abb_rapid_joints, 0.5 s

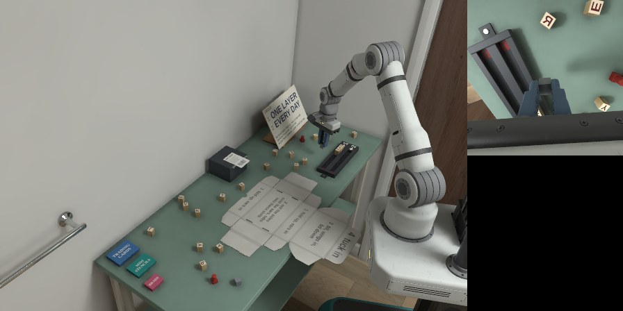R joints 60 40 101 1 39 -109, 332 -474 82, 0 1 -100, 75 -67 0, 17. Torso joints 516. Base. Camera 415 1089 1123, 15 -79 -59, -98 -19 1
MoveAbsJ [60.2,39.8,101.2,0.6,39.2,-108.9], vmax, fine, tool0;
g_MoveTo 16.7;
Set_torso [516.0];
Set_base [0.0,0.0,0.0];

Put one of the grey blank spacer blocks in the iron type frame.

MoveAbsJ [66.2,39.8,104.7,0.1,35.9,-130.8], vmax, fine, tool0;
g_MoveTo 0.0;
Set_base [0.1,0.0,0.0];
